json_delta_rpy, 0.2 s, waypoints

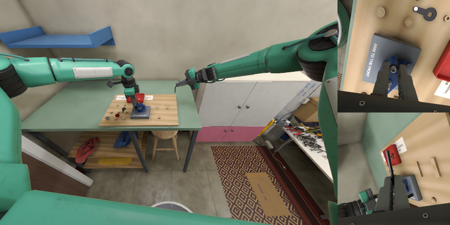R 761 20 178, 21 84 -50, -11 -48 -87, 4. L 641 276 102, 0 0 -100, 97 25 0, 14. Camera 138 10 535, 71 8 -70, 11 -99 0

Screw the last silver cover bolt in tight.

{"right": {"position": {"x": 0.2, "y": 0.1, "z": -0.1}, "grip": 0.00}, "left": {"position": {"x": -0.1, "y": 0.4, "z": 0.3}, "rotation": {"roll": 0.0, "pitch": -0.2, "yaw": -29.9}, "grip": 0.08}}
